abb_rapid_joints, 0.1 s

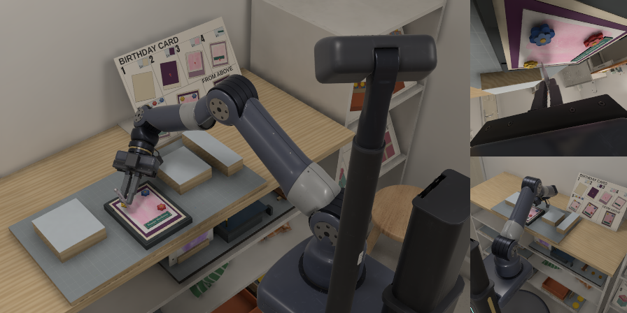R joints -7 62 56 51 91 55, 557 241 86, -40 73 -55, -88 -48 0, 8. Torso joints 460. Base. Camera -430 838 1152, 54 -55 -64, -71 -70 0
MoveAbsJ [-7.5,61.9,55.9,51.3,90.5,55.2], vmax, fine, tool0;
g_MoveTo 8.3;
Set_torso [460.1];
Set_base [0.0,0.0,0.0];

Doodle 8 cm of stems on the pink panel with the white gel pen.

MoveAbsJ [-6.7,60.1,58.5,50.8,90.7,54.2], vmax, fine, tool0;
g_MoveTo 0.3;
Set_base [0.0,-0.2,0.0];
